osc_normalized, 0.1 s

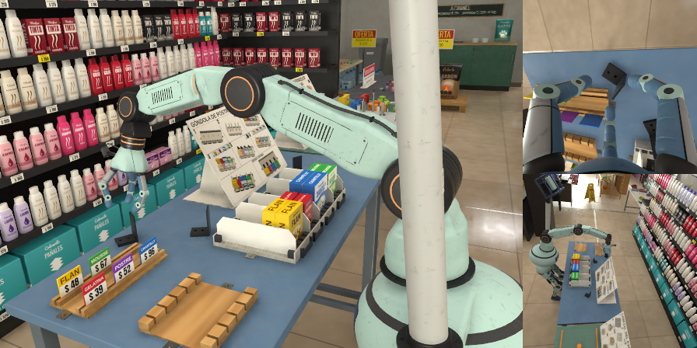R 697 64 109, 12 24 -96, -44 -86 -27, 60, tips 0 -38 146, 33 19 146, -33 19 146. Base. Camera -170 755 565, 50 -79 -35, -85 -53 -3

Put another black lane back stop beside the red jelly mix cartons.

[-0.009, 0.003, -0.022, 0.006, -0.003, -0.002, 0.15, 0.000, 0.000, 0.000, 0.000, 0.000, 0.000, 0.000, 0.000, 0.000, 0.000, 0.000, 0.000]
